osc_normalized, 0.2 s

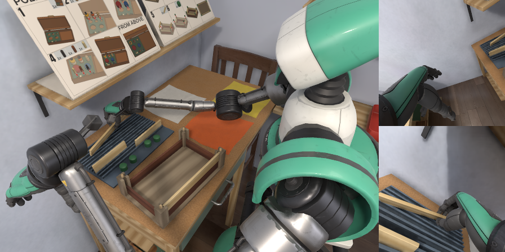R 713 -144 894, 23 -6 -97, 94 -25 24, 5, tips 13 35 125, 21 52 124, 3 57 125, -13 77 121, -27 79 110. L 522 322 1111, 0 0 -100, -100 0 0, 96, tips 15 12 123, 21 -106 124, 4 -106 125, -13 -107 122, -28 -104 102. Base. Camera 146 525 1585, 25 -72 -65, -94 -33 0

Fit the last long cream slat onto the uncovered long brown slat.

[-0.038, 0.013, 0.013, 0.022, 0.031, -0.021, 1.00, 0.007, 0.022, -0.009, -0.003, -0.011, -0.007, 0.003, -0.012, -0.007, 0.000, 0.000, 0.000, 0.000, 0.000, 0.000, 0.000, 0.000, 0.000, 0.000, 0.000, 0.000, -1.00, 0.000, 0.000, 0.000, 0.000, 0.000, 0.000, 0.000, 0.000, 0.000, 0.000, 0.000, 0.000, 0.000, 0.000, 0.000, 0.000, 0.000, 0.000]
